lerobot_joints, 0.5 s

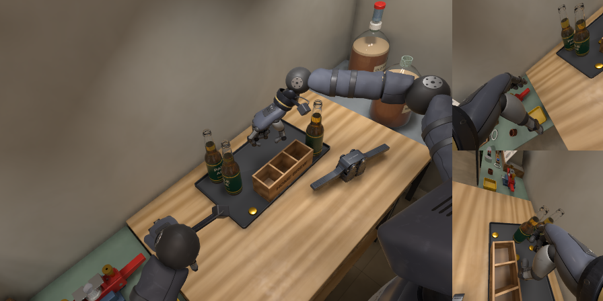R joints 101 42 -101 76 124 -60 -32, 610 -163 195, -11 6 -99, 48 88 0, 25, tips 16 19 107, 17 75 108, 6 44 75, -10 40 66, -21 39 60. L joints 77 60 -52 128 67 -98 59, 471 234 257, 0 0 -100, -100 0 0, 96, tips 15 12 123, 21 -106 124, 4 -106 125, -13 -107 122, -28 -104 102. Torso joints 585. Camera 89 279 944, 59 -33 -74, -60 -79 -13
{"right_j1.pos": 101.0, "right_j2.pos": 41.7, "right_j3.pos": -100.7, "right_j4.pos": 76.4, "right_j5.pos": 123.8, "right_j6.pos": -59.6, "right_j7.pos": -32.4, "right_grip.pos": 26, "right_thumb_x.pos": 16.5, "right_thumb_y.pos": 19.3, "right_thumb_z.pos": 106.7, "right_index_x.pos": 16.6, "right_index_y.pos": 74.6, "right_index_z.pos": 107.5, "right_middle_x.pos": 6.0, "right_middle_y.pos": 43.8, "right_middle_z.pos": 74.5, "right_ring_x.pos": -9.7, "right_ring_y.pos": 40.1, "right_ring_z.pos": 66.2, "right_little_x.pos": -21.4, "right_little_y.pos": 38.7, "right_little_z.pos": 59.9, "left_j1.pos": 77.1, "left_j2.pos": 59.7, "left_j3.pos": -51.8, "left_j4.pos": 128.1, "left_j5.pos": 67.5, "left_j6.pos": -98.3, "left_j7.pos": 58.7, "left_grip.pos": 100, "left_thumb_x.pos": 15.1, "left_thumb_y.pos": 12.0, "left_thumb_z.pos": 123.1, "left_index_x.pos": 21.1, "left_index_y.pos": -105.7, "left_index_z.pos": 124.2, "left_middle_x.pos": 4.0, "left_middle_y.pos": -106.2, "left_middle_z.pos": 125.3, "left_ring_x.pos": -12.5, "left_ring_y.pos": -106.9, "left_ring_z.pos": 121.5, "left_little_x.pos": -28.1, "left_little_y.pos": -104.4, "left_little_z.pos": 102.2, "t1.pos": 585.2}

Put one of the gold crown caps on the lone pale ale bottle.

{"right_j1.pos": 88.3, "right_j2.pos": 28.9, "right_j3.pos": -98.0, "right_j4.pos": 53.9, "right_j5.pos": 128.2, "right_j6.pos": -62.4, "right_j7.pos": -53.8, "right_grip.pos": 26, "right_thumb_x.pos": 16.5, "right_thumb_y.pos": 19.1, "right_thumb_z.pos": 106.8, "right_index_x.pos": 16.7, "right_index_y.pos": 74.7, "right_index_z.pos": 107.6, "right_middle_x.pos": 6.0, "right_middle_y.pos": 43.8, "right_middle_z.pos": 75.0, "right_ring_x.pos": -9.8, "right_ring_y.pos": 39.9, "right_ring_z.pos": 66.7, "right_little_x.pos": -21.3, "right_little_y.pos": 38.6, "right_little_z.pos": 60.1, "left_j1.pos": 77.1, "left_j2.pos": 59.7, "left_j3.pos": -51.8, "left_j4.pos": 128.1, "left_j5.pos": 67.6, "left_j6.pos": -98.3, "left_j7.pos": 58.6, "left_grip.pos": 100, "left_thumb_x.pos": 15.1, "left_thumb_y.pos": 12.0, "left_thumb_z.pos": 123.1, "left_index_x.pos": 21.1, "left_index_y.pos": -105.7, "left_index_z.pos": 124.2, "left_middle_x.pos": 4.0, "left_middle_y.pos": -106.2, "left_middle_z.pos": 125.3, "left_ring_x.pos": -12.5, "left_ring_y.pos": -106.9, "left_ring_z.pos": 121.5, "left_little_x.pos": -28.1, "left_little_y.pos": -104.4, "left_little_z.pos": 102.2, "t1.pos": 585.1}
